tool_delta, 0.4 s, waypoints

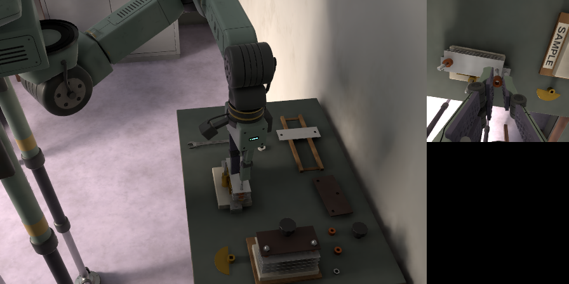R 53 641 600, 0 100 0, 30 0 -95, 11. Base. Camera 1528, -1 69 73, 100 1 0

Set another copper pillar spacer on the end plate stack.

R500500506500500500497 B500500500
